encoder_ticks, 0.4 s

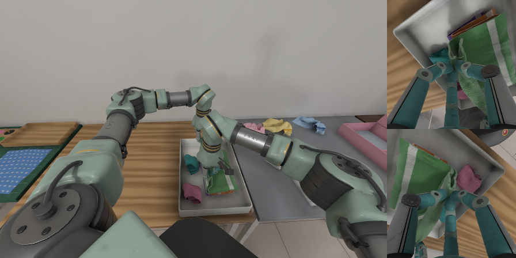R joints 84 -18 -91 75 -129 108 106, 393 212 943, -1 1 -100, -67 74 2, 2, tips 0 -17 145, 6 2 145, -4 0 146. L joints 85 50 -90 86 -127 106 -46, 542 349 938, -1 2 -100, 67 -74 -2, 2, tips 0 15 146, 4 -2 147, -6 -2 146. Torso joints 396. Base. Head 37 39. Camera 95 56 1441, 61 47 -63, 61 -80 0
3008,1840,1017,2898,575,3273,3259,2,0,-17,145,6,2,145,-4,0,146,3016,2619,1026,3022,603,3249,1525,2,0,15,146,4,-2,147,-6,-2,146,396,0,0,2048,2472,2493

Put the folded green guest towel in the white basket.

3001,1884,1032,2916,589,3261,3237,9,0,-2,138,-15,-8,131,17,-10,130,3030,2564,1006,2968,598,3277,1517,10,0,0,138,-18,10,130,15,9,130,396,0,0,2048,2471,2493
